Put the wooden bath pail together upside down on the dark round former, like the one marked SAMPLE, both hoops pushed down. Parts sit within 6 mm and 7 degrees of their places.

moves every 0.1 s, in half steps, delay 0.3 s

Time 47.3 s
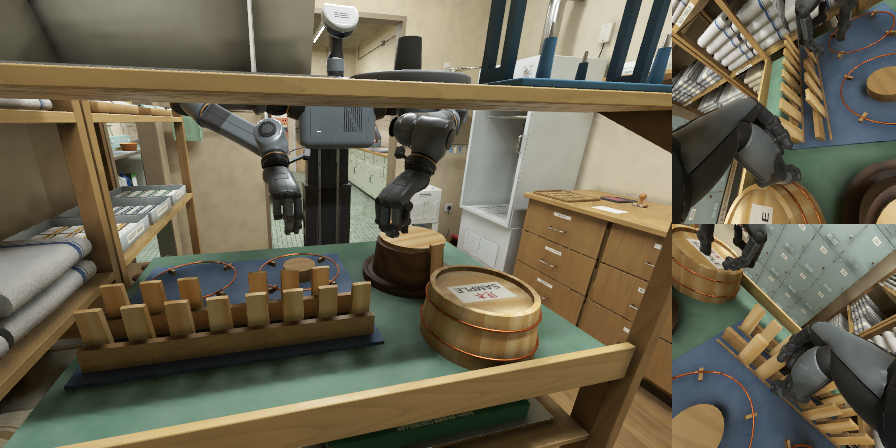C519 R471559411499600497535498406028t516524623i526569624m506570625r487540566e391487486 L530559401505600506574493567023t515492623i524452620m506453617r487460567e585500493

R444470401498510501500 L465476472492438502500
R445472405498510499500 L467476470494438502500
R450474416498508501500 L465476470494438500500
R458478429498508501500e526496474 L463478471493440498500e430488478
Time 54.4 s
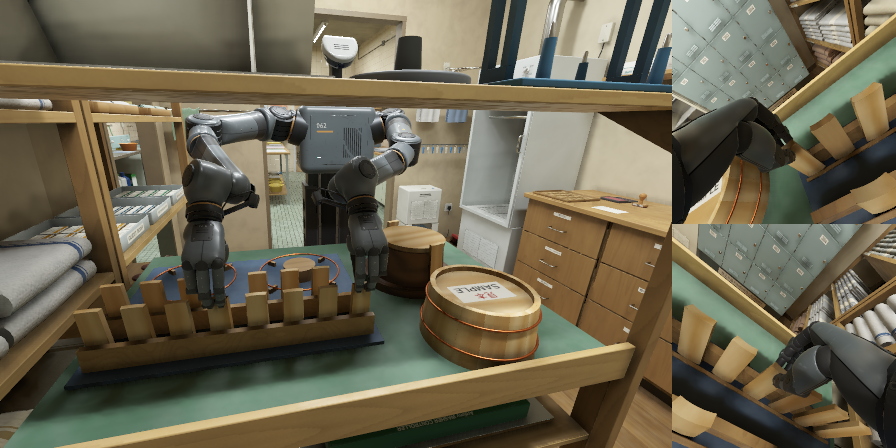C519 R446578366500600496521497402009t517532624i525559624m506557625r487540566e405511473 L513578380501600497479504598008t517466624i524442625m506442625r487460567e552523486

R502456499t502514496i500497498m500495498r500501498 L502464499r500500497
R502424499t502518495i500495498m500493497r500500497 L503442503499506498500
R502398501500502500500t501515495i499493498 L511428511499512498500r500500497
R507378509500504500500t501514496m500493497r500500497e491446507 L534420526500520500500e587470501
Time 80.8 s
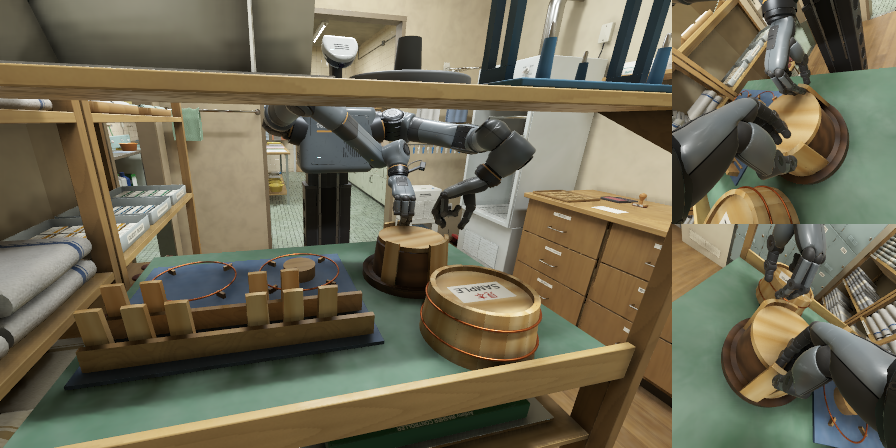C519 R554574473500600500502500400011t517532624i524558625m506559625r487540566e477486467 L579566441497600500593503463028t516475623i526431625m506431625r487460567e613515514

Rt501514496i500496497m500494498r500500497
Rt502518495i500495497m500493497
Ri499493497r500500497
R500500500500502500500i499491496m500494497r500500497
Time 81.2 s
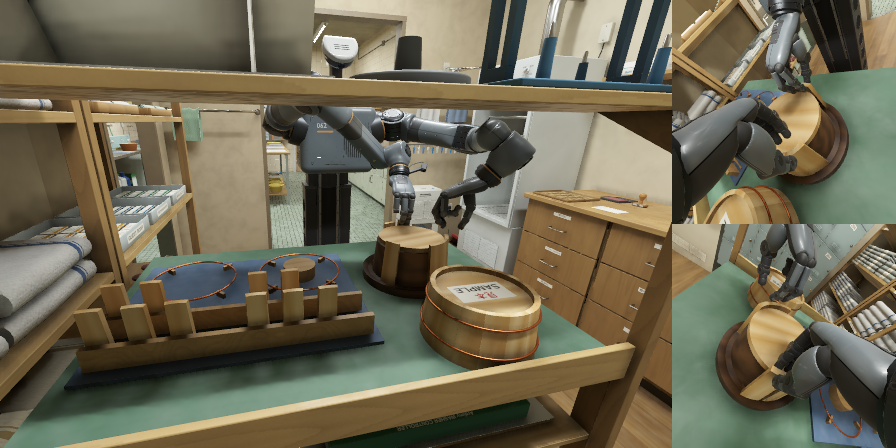C519 R554573473499600493497493400009t517531624i524554626m506559625r487540566e481485469 L579566441497600500593503463028t516475623i526431625m506431625r487460567e613516514

R502502499501508502500t501514495r500500497
R501506498502514506500
R499506496504514507500i499491497r500500497
R498504494505510505500
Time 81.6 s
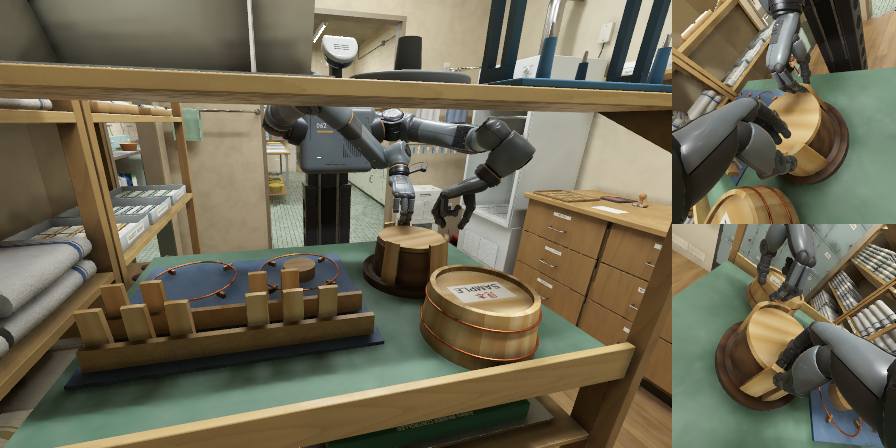C519 R554574473498600493495493400006t517535623i524556625m506558624r487541562e482485469 L579566441497600500593503463028t516475623i526431625m506431625r487460567e613516514

R498500492
R498500492504498501500r500501498
R495500495504494499500
R493500498502492499500
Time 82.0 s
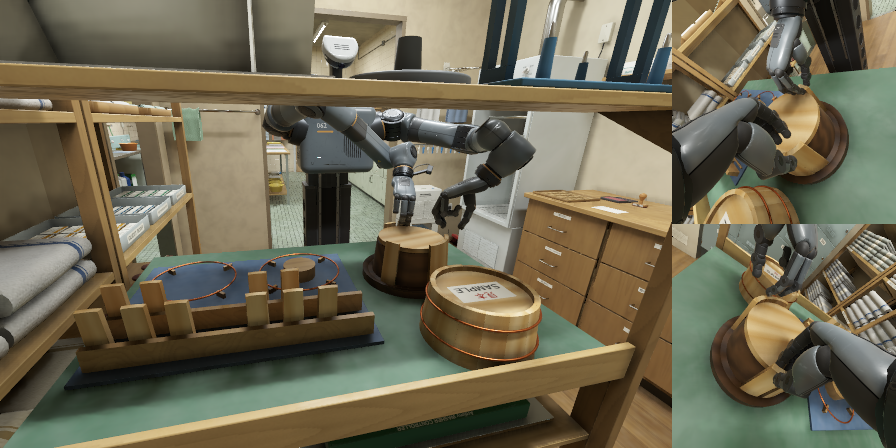C519 R554575472494600497487496401006t517534623i524555625m506558624r487541559e483487470 L579566441497600500593503463028t516475623i526431625m506431625r487460567e613516514

R492500500500492500500r500501499
R492500500500490500500
R492500500500490500500
R492500500500492500500
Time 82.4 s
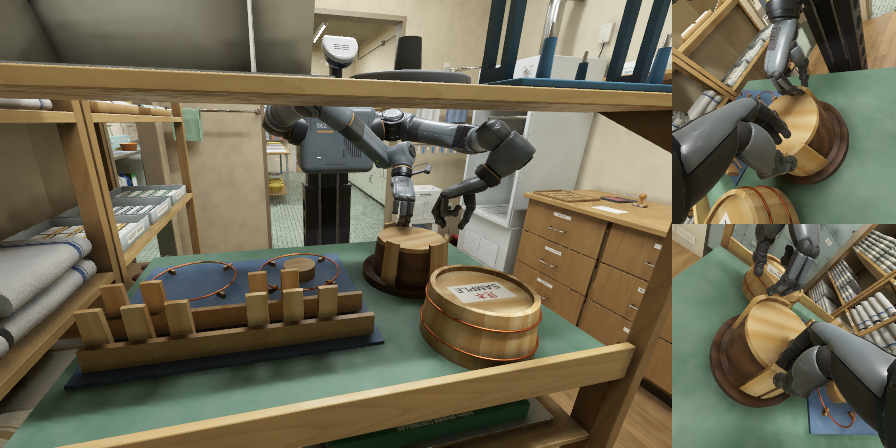C519 R553575471494600498491498400006t517534623i524555625m506558624r487542557e481487468 L579566441497600500593503463028t516475623i526431625m506431625r487460567e613516514

hold
hold
hold
R500502500t500507498i500496499m500497499
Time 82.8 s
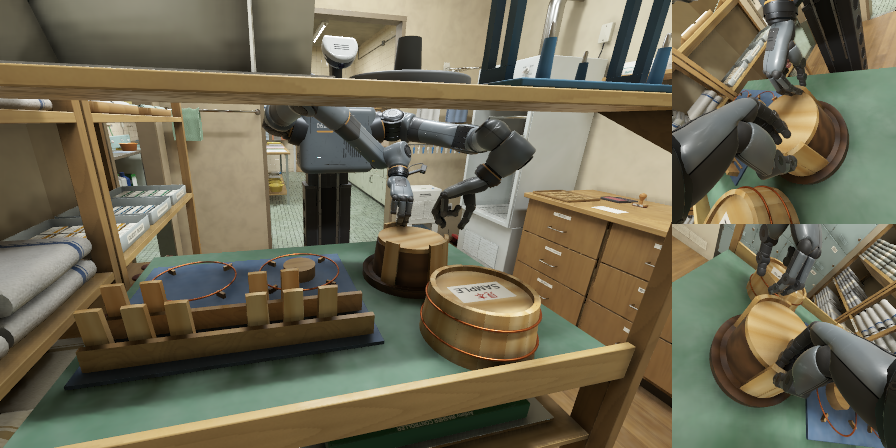C519 R552575471495600498498498400006t517534623i524555625m506558624r486542557e479486468 L579566441497600500593503463028t516475623i526431625m506431625r487460567e613516514

Rt501500500i500499500m500499500
Rt500499500i500501500m500501500
Rt500499500i500502500m500502500
R500500500t500499500i500503500m500503500
R500496500t500498500i500504500m500503500 L498500499
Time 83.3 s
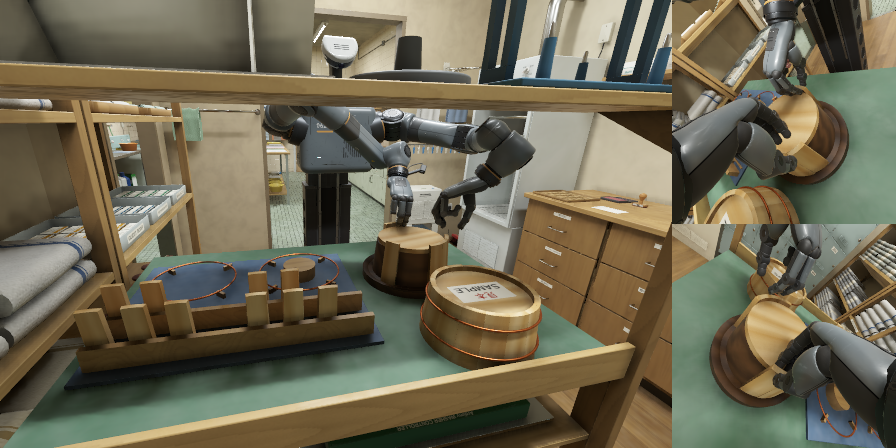C519 R552575471495600498498497400008t517533623i524555625m506558624r486542557e479486467 L579566441497600500593503463028t516475623i526431625m506431625r487460567e613516514

R497476497t500491500i501515500m500508500r500499504 L487500489
R489460491t500492500i501512500m500508500r500499505 L473500476e483494478
R463464465t500495500r500499505e451468489 L456498460499494498500
R436476435502498499500i500502500r500499505e420468481 L440498448499486498500
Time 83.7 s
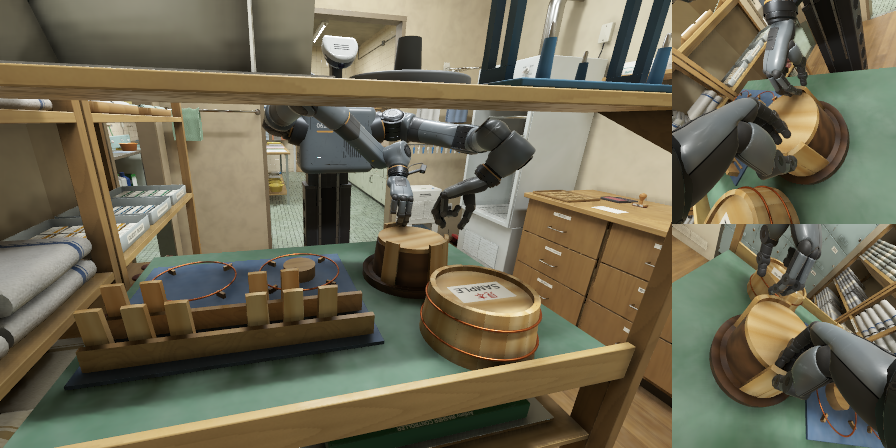C519 R552574471494600498498498400013t517531624i525559625m506562624r487542557e479486467 L578566440497600500593503463028t516475623i526431625m506431625r487460567e613516514

R416488415r500499505e399476478 L425498440500478500500
R406498408504498499500e389486483 L417500434498472501500
R403500404504498501500e388490492 L412500431498468501500
R406498406504496501500r500500501e390492501 L409498434498462501500
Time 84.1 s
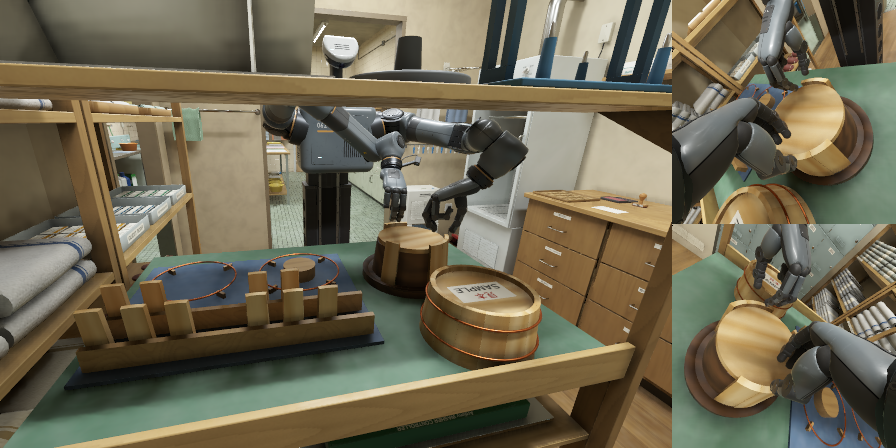C519 R542567462495600498499498400029t517524624i526569625m506569624r487541563e468480465 L568566431498600500595502469028t516475623i526431625m506431625r487460567e607515507

R406498408e394496508 L408498438500456500500
R404498408502498499500e398498516 L407498441498454501500
R401498411504496499500e404500522 L406500445498450501500
R399498412504496499500e410502527 L408500451498448501500
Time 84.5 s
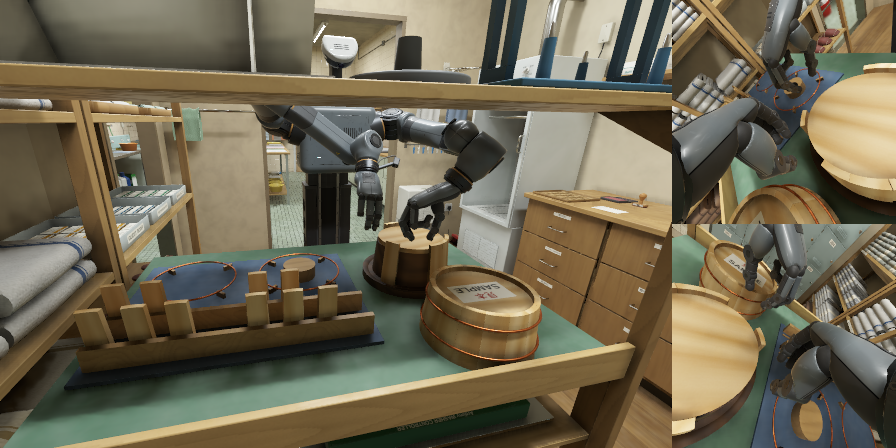C519 R521567441495600501501501400029t517524624i526569625m506569624r487540566e444477463 L549566417498600500600502494028t516475623i526431625m506431625r487460567e596515498

R396498415504496499500e419502531 L412500458499448502500
R393500420506496498500e429500534 L416500465499448502500
R390500425506496498500 L420500472498448501500
R387498429504496501500 L421500478498448501500
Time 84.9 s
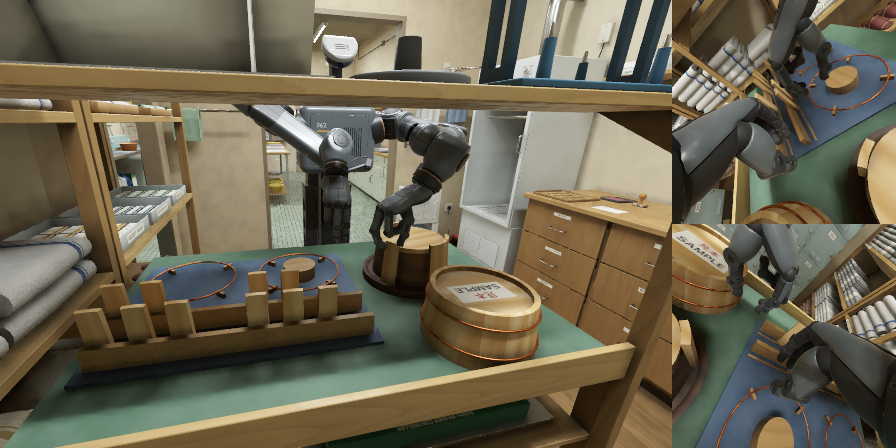C519 R500567422495600504504504400029t517524624i526569625m506569624r487540567e423477468 L529566405498600499595502531028t516475623i526431625m506431625r487460567e588515493

R384500432504494501500 L420500483496446501500
R382500435506494498500e462502527 L422502488498446501500
R380502440506494498500e471500523 L423502492498448501500
R378500442506494500500 L428502493498446501500
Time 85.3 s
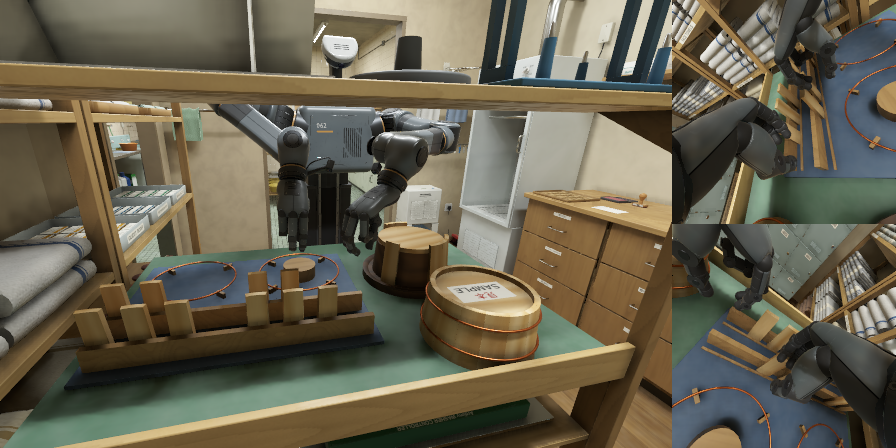C519 R475566405495600508507508401029t517524624i526569625m506569624r487540567e409478475 L512567399499600499576502565028t516475623i526431625m506431625r487460567e582513489

R375502447507494502500 L429502492498446501500
R375500447506494500500 L432502494498446501500
R375502447508492500500 L434502493498446501500
R378502449509492502500 L438504492498446501500
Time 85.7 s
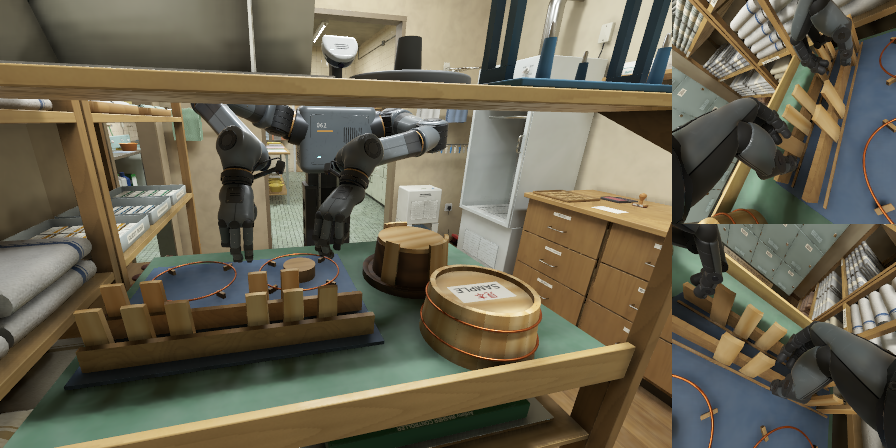C519 R449567393496599513512514402029t517524624i526569625m506569624r487540567e402479480 L496567397500600498545502589028t516475623i526431625m506431625r487460567e572512486

R387510452507492502500e518528474 L442514491498446501500
R403518456507492502500 L450526493500448500500e385508511
R436528470 L464530496499458498500e398502520
R464534483502498501500 L478526496498470499500e420498520
